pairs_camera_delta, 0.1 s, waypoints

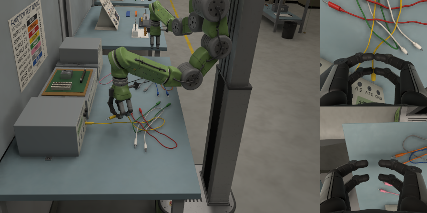R -36 -378 2073, -4 87 49, 6 49 -87, 20, tips 18 -18 131, 18 18 130, -18 18 130, -18 -18 130. L -167 39 1343, -6 88 48, 62 41 -67, 0, tips 18 8 131, 18 -7 131, -18 -8 131, -18 9 131. Base. Camera 781, 5 -87 -49

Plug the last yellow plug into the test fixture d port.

R: position x=+0 y=+0 z=+0 rotation rx=-0.1 ry=+0.4 rz=+0.3 grip=+1 thumb thumb_x=+0 thumb_y=+0 thumb_z=+0 index index_x=+0 index_y=+0 index_z=+0 middle middle_x=+0 middle_y=+0 middle_z=+0 ring ring_x=+0 ring_y=+0 ring_z=+0 | L: position x=-6 y=-21 z=+30 rotation rx=-0.2 ry=+4.2 rz=+2.6 thumb thumb_x=+0 thumb_y=-5 thumb_z=-3 index index_x=+0 index_y=+7 index_z=-5 middle middle_x=+0 middle_y=+6 middle_z=-3 ring ring_x=+0 ring_y=-6 ring_z=-3 | base forward=+0 left=+0 turn_left=+0.0
